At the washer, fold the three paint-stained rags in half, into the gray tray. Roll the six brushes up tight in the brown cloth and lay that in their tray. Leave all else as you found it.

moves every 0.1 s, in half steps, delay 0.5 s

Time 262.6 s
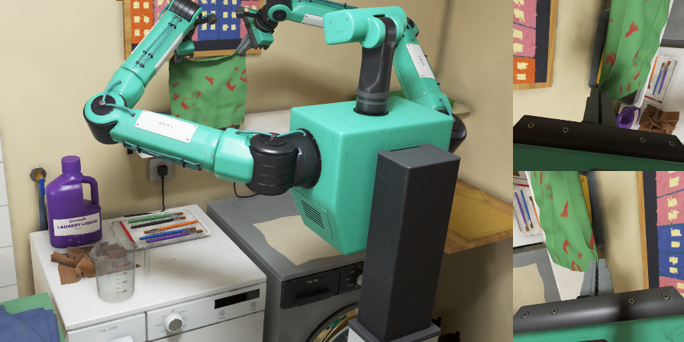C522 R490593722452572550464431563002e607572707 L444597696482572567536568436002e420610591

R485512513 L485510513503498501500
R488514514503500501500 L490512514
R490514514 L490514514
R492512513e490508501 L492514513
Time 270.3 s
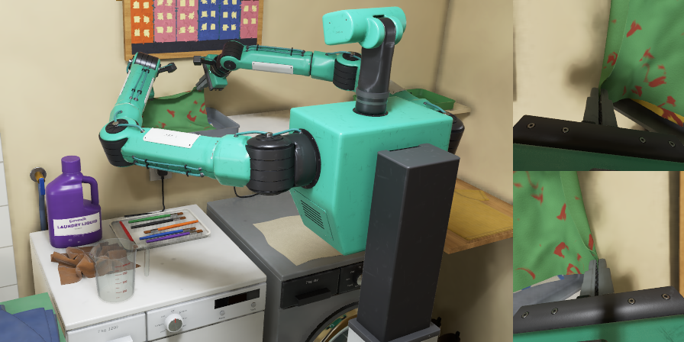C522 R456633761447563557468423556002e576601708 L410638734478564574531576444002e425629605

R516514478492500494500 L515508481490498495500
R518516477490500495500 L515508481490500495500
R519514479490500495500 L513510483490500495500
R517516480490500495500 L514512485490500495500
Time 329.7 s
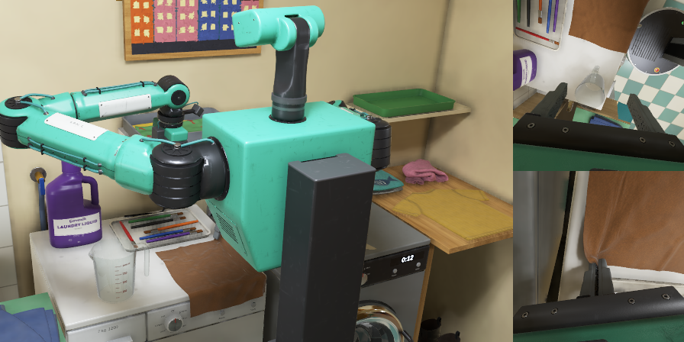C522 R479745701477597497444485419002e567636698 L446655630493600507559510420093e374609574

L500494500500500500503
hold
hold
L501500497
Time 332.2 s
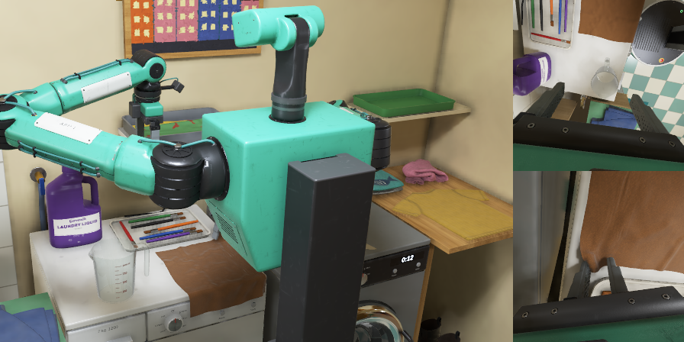C522 R480744701477597497444485419026e568636698 L433642632496600507550508414101e372606565

R498490488490524501500e498498501
R495492485488528502500 Le503496501
R493494485488530502505
R493492485488530502500
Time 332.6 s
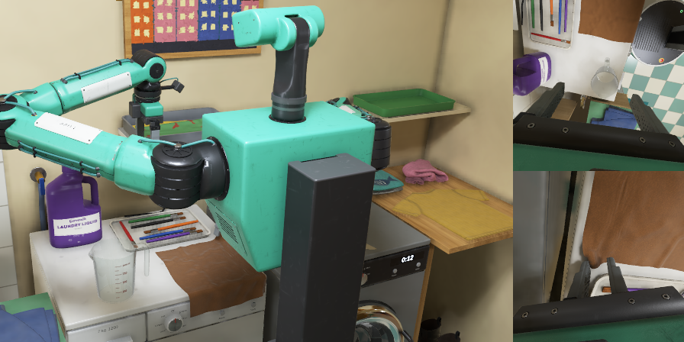C522 R481741701477597497443485419026e570634698 L433642632496600507550508414101e372606565

R495494485488530502500
R493494485489532504500
R493494483487532504504
R493494483486530502500e496506499
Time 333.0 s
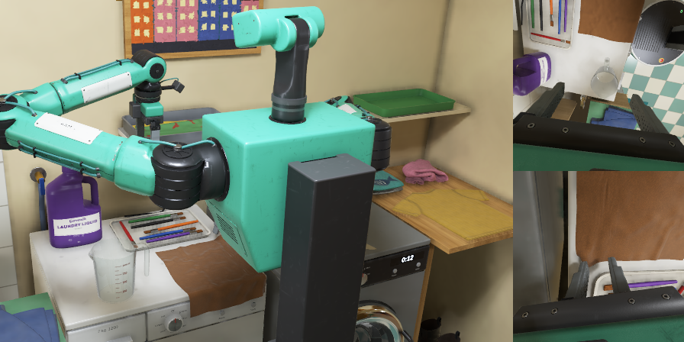C522 R481739699476597494432479430030e571633698 L434642632496600507550508414101e372606565

R493494485488530502500e494500500
R493494485488530502500
R493494485488532502504
R493494485486532502500
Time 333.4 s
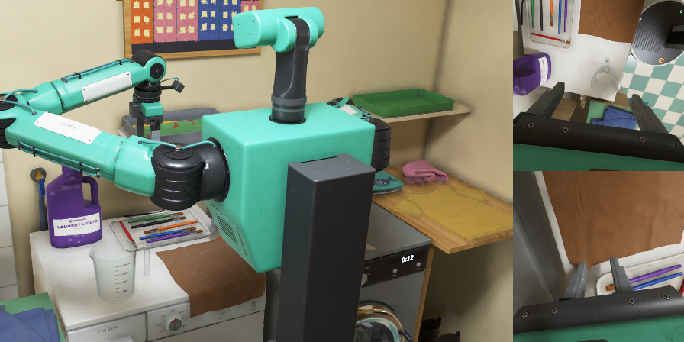C522 R479738696472596492418472450035e572634698 L434642632496600507550508414101e372606564

R493494485486530502500
R493496485486530502500
R489496487485530500503
R487498487485530499500e491508499
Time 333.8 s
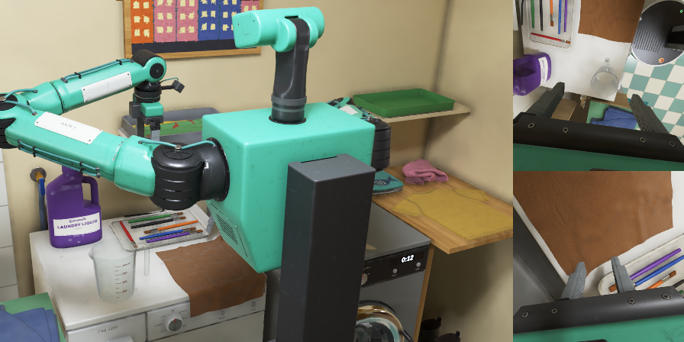C522 R477737693469594490410467472039e572634698 L433642632496600507550508414101e372606564

R484500490485528499500e485506499
R482500491483528499500
R482500489483528499500
R484502488482528497500
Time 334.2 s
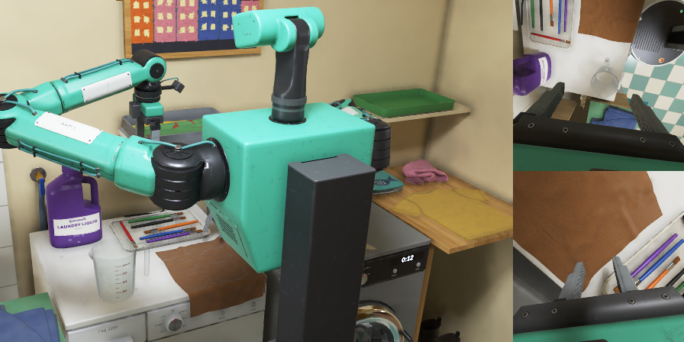C522 R475736691465593488407464497043e573635698 L434642632496600507550508414101e372606564

R484502490482528497503
R482500491480528498500
R482500491483528499500
R482502489483528499500e482510497
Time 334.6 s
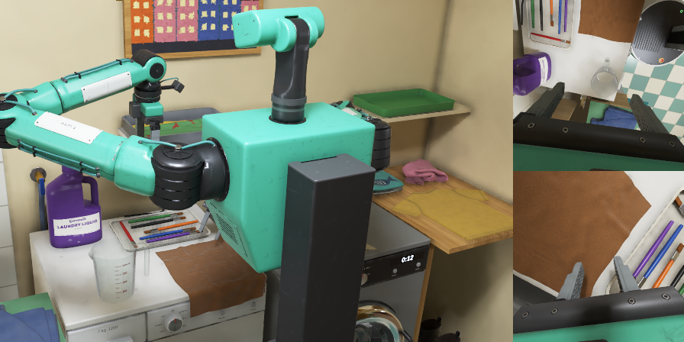C522 R472737689462591485409466522046e572637698 L433642632496600507550509414101e372606564

R482500489483528499500
R482500491482528497500
R482502491480528498500
R482500491481528500500
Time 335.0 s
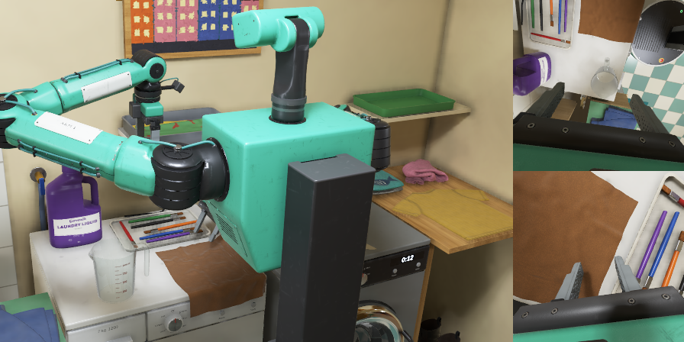C522 R468737687461590481415472545049e570640697 L434642632496600507550508414101e372606564

R482500491483528499503
R484500490484528497500
R485500492484526497500
R487500494487520500500
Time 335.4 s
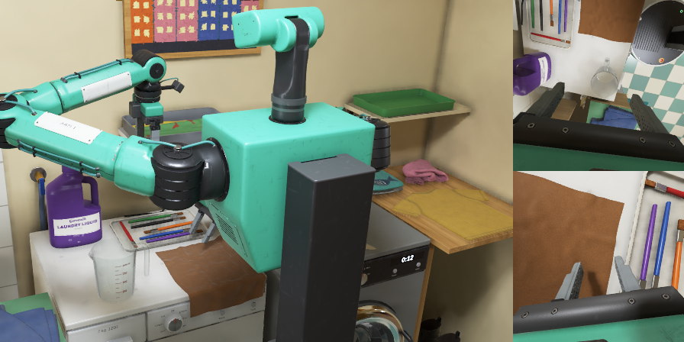C522 R464738685457588478426480565049e567641697 L433642632496600507550508414101e372606564

R492500496492512501500
hold
hold
hold
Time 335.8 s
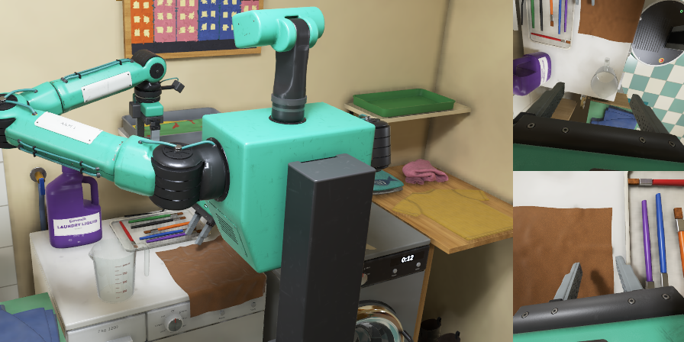C522 R460738683454585476442491581052e565644696 L434642632496600507550508414101e372606564

hold
hold
R503498497
Re494498500
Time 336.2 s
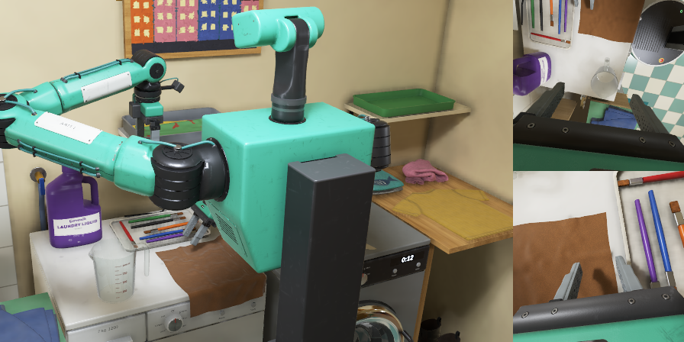C522 R457739683452584475450497587052e565645696 L433642632496600507550508414101e372606564

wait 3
L502500499
R502496499 L502502499
Re500504500 L501506497e501510504
Re501508502 L503510497e501516504
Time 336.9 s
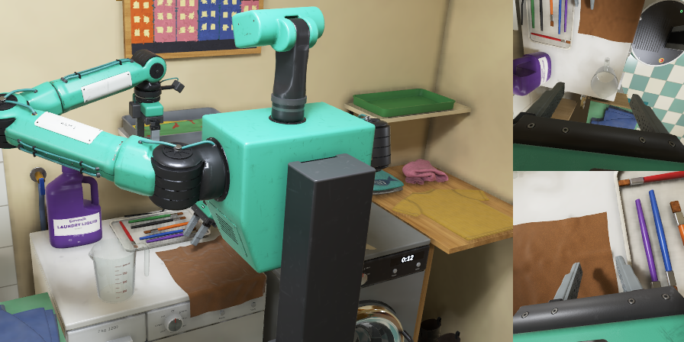C522 R458739683452584475450497586052e564645696 L433642632496600507550509414101e372606564

Re501510504 L503516497e501520504
Re503510503 L502518499e501522504
Re503512503 L502522499e501524502
Re503514503 L501526497e501528502
R503496497e505516503 L503528497e501534504
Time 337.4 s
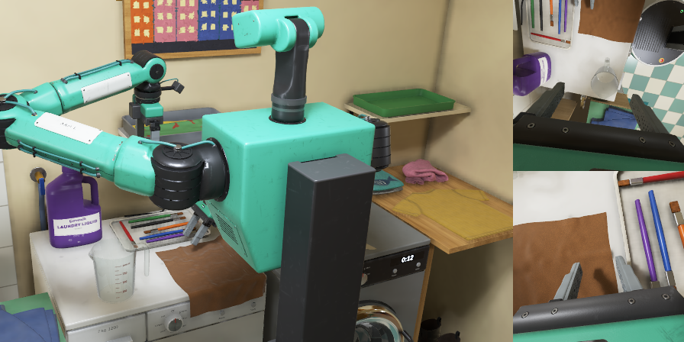C522 R458738683452584475450497586052e564645696 L433643632496600507550509414101e372606564

Re506516504 L503530497e501536504
Re504518505 L502536499e501540504
R501498497e505520503 L502538499e501542504
Re505518503 L502538499e501540504
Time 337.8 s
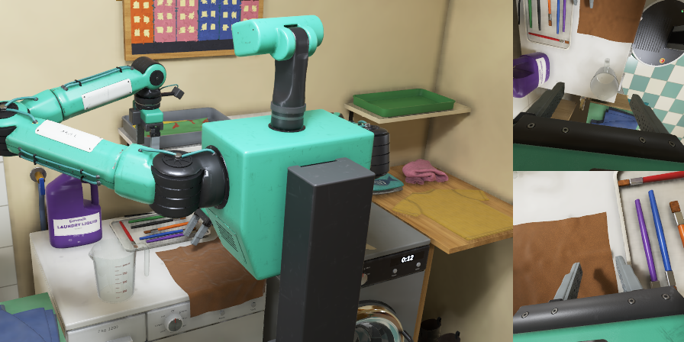C522 R458739683452584475450497587052e565646697 L433647632496600507550508414101e372611564

Re505520503 L501542497e501542502
Re505520503 L501544497e501546502
Re505522503 L503544497e501546502
Re505524503 L503544497e501546504
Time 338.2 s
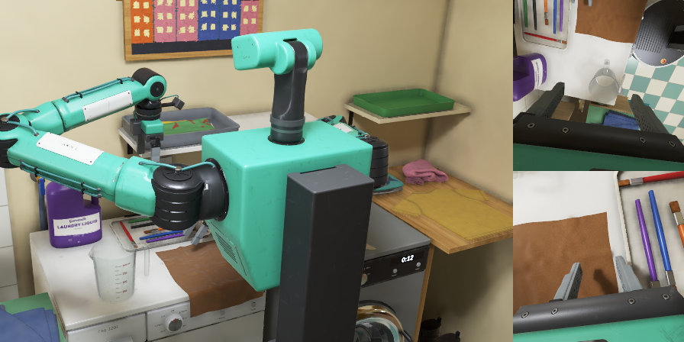C522 R458738683452584475450497586052e567649698 L434655632496600507550508414101e372618564

Re507522502 L502544499e501546504
Re504522501 L502542499e501546504
Re506524500 L501542497e501546502
Re506524500 L501542497e501544502
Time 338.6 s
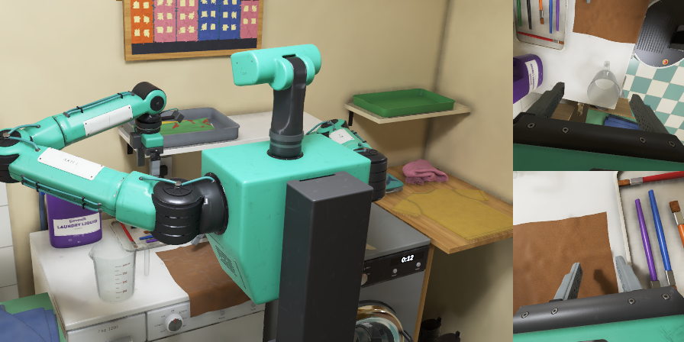C522 R458738683451584475450497587052e568652699 L433664632496600507550509414101e372627564

Re504522501 L501540497e501542504
Re503520501 L504534499e501538504
Re504522499 L504532499e501538504
R502500499e504524499 L501534497e501540504
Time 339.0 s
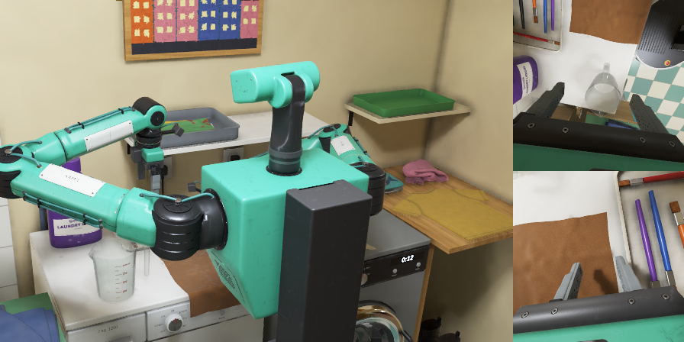C522 R458738683451584475450497587052e570656699 L433674632496600507550508414101e372637564

Re502520499 L501532497e501536502
Re502520499 L501528497e501534502
Re502522499 L501524497e503532503
Re502518499 L502522499e501528504
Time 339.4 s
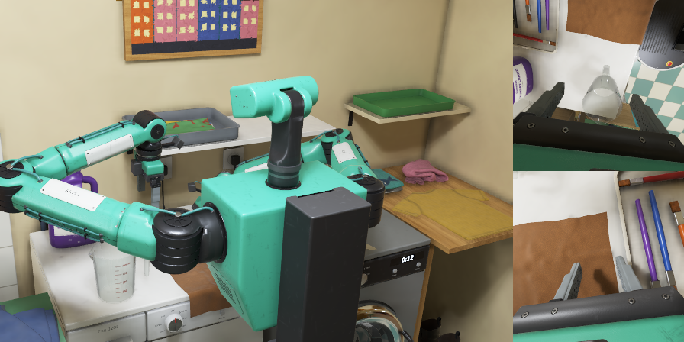C522 R458738683451584475450497587052e572659699 L434682632496600507550509414101e372645564

Re500514500 L502518499e501522504
R501498497e500512500 L502512499e501516504
Re498512501 L501510497e501514502
R501500497 L501506497
